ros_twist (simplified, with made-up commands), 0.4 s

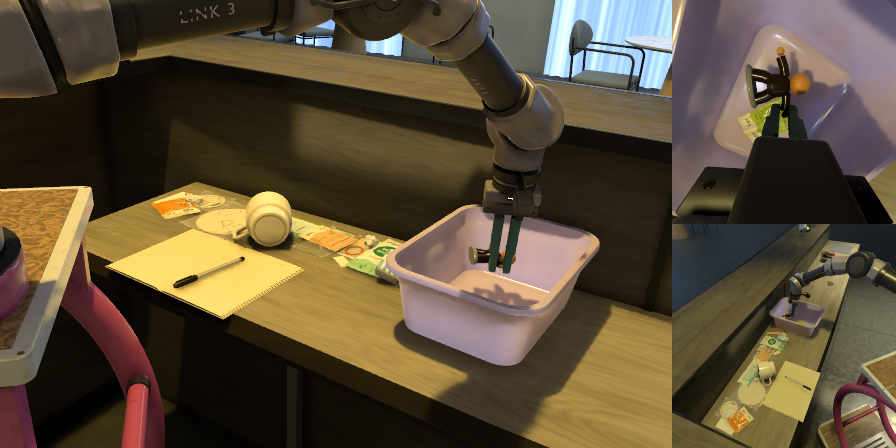R 933 211 80, 3 8 -100, 92 -39 0, 10. Camera 461 -627 539, 21 89 -40, 98 -21 4

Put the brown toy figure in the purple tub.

twist: {linear: {x: 0.002, y: -0.003, z: -0.115}, angular: {x: 0.00, y: 0.00, z: 0.00}}
gripper: {position: 0.000}
